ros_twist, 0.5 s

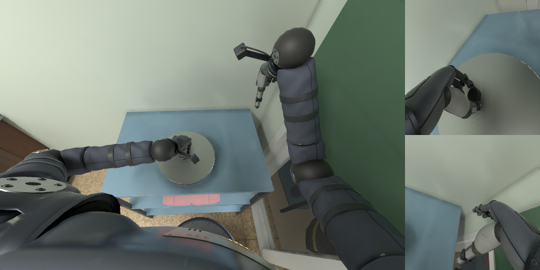R 574 -54 372, 0 0 -100, 100 0 0, 96, tips 15 -12 123, 21 106 124, 4 106 125, -13 107 122, -28 104 102. L 414 180 104, 0 0 -100, -100 8 0, 14, tips 16 -26 124, 18 -63 125, 6 -45 62, -10 -42 56, -22 -42 51. Base. Camera 120 20 719, 55 15 -82, 27 -96 0

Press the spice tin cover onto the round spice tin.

right_twist: {linear: {x: 0.000, y: 0.000, z: 0.000}, angular: {x: 0.00, y: 0.00, z: 0.00}}
right_gripper: {position: 0.096}
right_thumb: {thumb_x: 0.000, thumb_y: 0.000, thumb_z: 0.000}
right_index: {index_x: 0.000, index_y: 0.000, index_z: 0.000}
right_middle: {middle_x: 0.000, middle_y: 0.000, middle_z: 0.000}
right_ring: {ring_x: 0.000, ring_y: 0.000, ring_z: 0.000}
right_little: {little_x: 0.000, little_y: 0.000, little_z: 0.000}
left_twist: {linear: {x: 0.000, y: 0.000, z: -0.033}, angular: {x: -0.13, y: 0.02, z: 0.00}}
left_gripper: {position: 0.000}
left_thumb: {thumb_x: 0.003, thumb_y: 0.001, thumb_z: -0.001}
left_index: {index_x: 0.000, index_y: -0.001, index_z: 0.002}
left_middle: {middle_x: 0.000, middle_y: 0.000, middle_z: 0.000}
left_ring: {ring_x: 0.000, ring_y: 0.000, ring_z: 0.000}
left_little: {little_x: 0.000, little_y: 0.000, little_z: 0.000}
cmd_vel: {linear: {x: 0.000, y: 0.000}, angular: {z: 0.000}}
